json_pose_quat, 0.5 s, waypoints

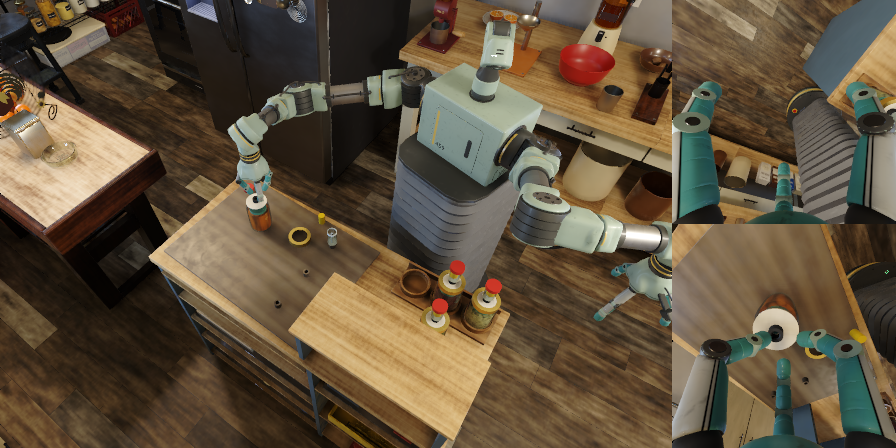R 574 -356 172, 0 0 -100, -63 77 0, 34, tips 0 -25 146, 22 13 146, -22 12 146. L 164 586 282, 0 0 -100, 96 -27 0, 142, tips 0 82 147, 71 -41 147, -71 -41 147. Base. Camera 990 540 1221, -39 -48 -79, -76 64 -1
{"right": {"position": [0.574, -0.356, 0.172], "rotation": [0.000, -0.337, 0.941, -0.001], "gripper": 0.034, "thumb": [0.000, -0.025, 0.146], "index": [0.022, 0.013, 0.146], "middle": [-0.022, 0.012, 0.146]}, "left": {"position": [0.164, 0.586, 0.282], "rotation": [0.000, 0.796, 0.605, 0.000], "gripper": 0.142, "thumb": [0.000, 0.082, 0.147], "index": [0.071, -0.041, 0.147], "middle": [-0.071, -0.041, 0.147]}, "base": [0.000, 0.000, 0.000]}

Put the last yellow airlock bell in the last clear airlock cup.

{"right": {"position": [0.468, -0.271, 0.169], "rotation": [0.001, -0.481, 0.877, -0.001], "middle": [-0.021, 0.012, 0.146]}, "left": {"position": [0.163, 0.586, 0.282]}, "base": [0.000, 0.000, -0.001]}
